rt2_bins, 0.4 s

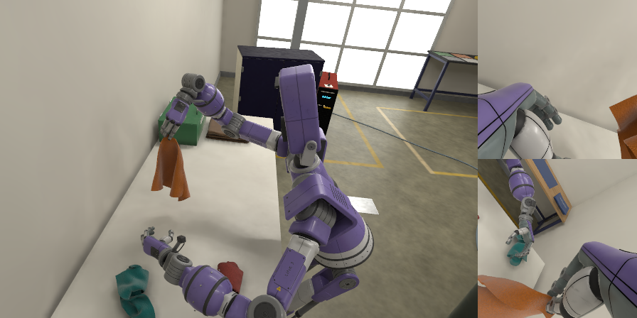R 583 -120 422, 42 3 -91, 2 100 5, 0, tips 15 37 125, 21 52 126, 2 49 125, -12 46 122. L 564 122 161, 0 -94 -34, -100 0 0, 50, tips 15 -14 124, 21 -79 125, 4 -80 125, -13 -80 122. Base. Camera 318 872 991, -1 -84 -54, -99 -5 9

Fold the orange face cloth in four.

0 128 128 128 128 128 128 255 128 128 128 128 128 128 128 128 128 128 128 128 128 128 128 128 128 128 121 128 128 128 128 128 128 128 128 128 128 128 128 128 128 128
